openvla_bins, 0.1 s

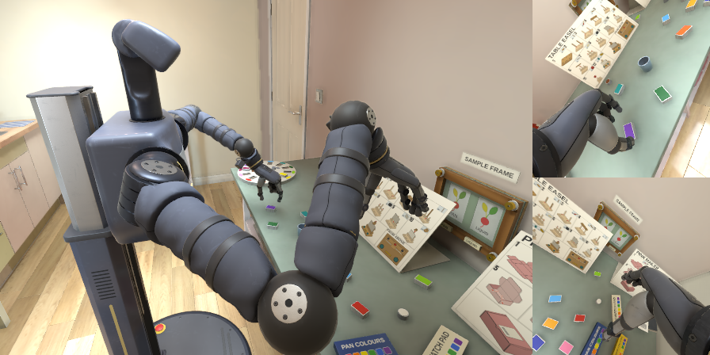R 247 67 608, 2 91 41, 97 -11 21, 96, tips 15 -12 123, 21 106 124, 4 106 125, -13 107 122, -28 104 102. L 17 81 1143, 2 91 41, -96 -9 25, 35, tips 15 -12 125, 15 -81 125, 6 -43 74, -10 -40 66, -22 -39 59. Base. Camera 604, -2 -91 -41

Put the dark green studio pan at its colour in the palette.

128 128 128 128 128 128 255 128 128 128 128 128 128 128 128 128 128 128 128 128 128 128 129 137 112 129 130 129 94 128 128 128 128 128 128 128 128 128 128 128 128 128 128 128 128 128 128
